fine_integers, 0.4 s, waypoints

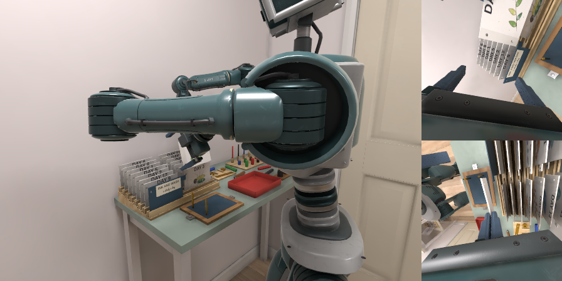R 395 -264 242, -25 11 -96, 87 -42 -27, 2. L 393 -107 232, 75 -35 -57, -51 25 -82, 110. Base. Camera 62 627 452, 27 -93 -23, -96 -28 -1
39486,-26379,24178,-24605,-15479,2208,197,39278,-10690,23220,-12888,20356,-10629,11000,0,0,0

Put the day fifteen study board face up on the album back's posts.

42219,-23554,23752,-22106,-13991,4230,0,39041,-15001,21618,-12874,20369,-10633,11000,-18,5,-3
